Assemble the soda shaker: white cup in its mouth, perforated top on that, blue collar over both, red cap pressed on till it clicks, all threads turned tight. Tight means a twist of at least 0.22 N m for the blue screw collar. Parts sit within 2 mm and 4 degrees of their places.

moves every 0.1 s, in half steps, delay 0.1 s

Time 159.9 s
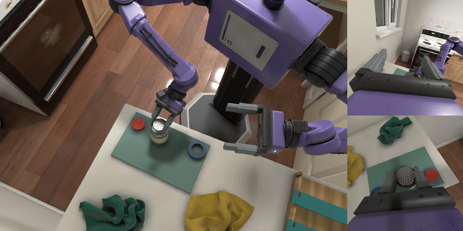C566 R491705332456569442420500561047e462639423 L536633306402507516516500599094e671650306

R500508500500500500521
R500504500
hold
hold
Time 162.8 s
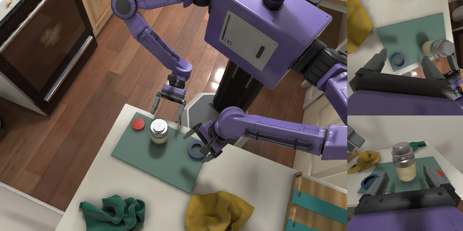C566 R497720348466518408406500534094e461658435 L525706312461592490439483577094e619619290

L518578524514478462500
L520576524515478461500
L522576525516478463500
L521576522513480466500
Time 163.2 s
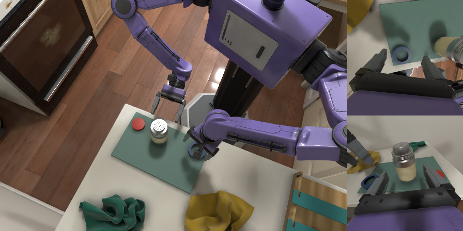C566 R497720348466518408406500535094e461658435 L528719316484598494426492567094e606622291

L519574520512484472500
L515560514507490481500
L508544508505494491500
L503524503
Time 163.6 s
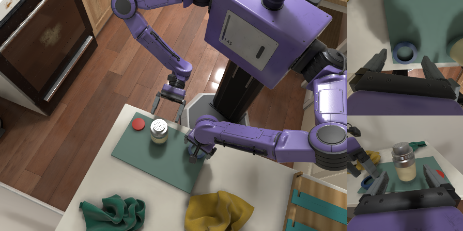C566 R497720348466518408406500534094e461658435 L531731319499600500420500560094e597628291

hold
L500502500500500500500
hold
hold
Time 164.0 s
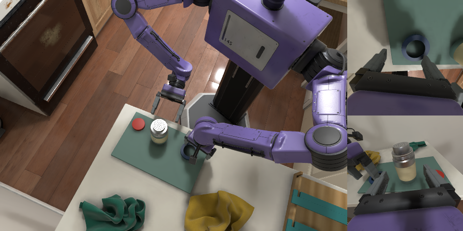C566 R497720348466518408406500534094e461658435 L532733319500600500419500559094e596630291

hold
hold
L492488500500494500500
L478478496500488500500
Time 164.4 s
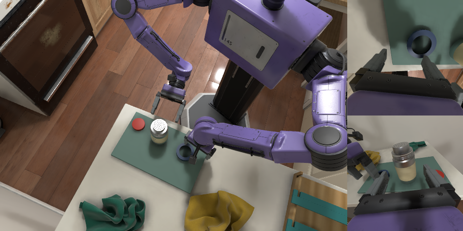C566 R497720348466518408406500534094e461658435 L532733319500600500419500559094e595630291

L455474492500478500500
L439480488500470500500
R500500500 L439498490500470500500
L453514491500474500500
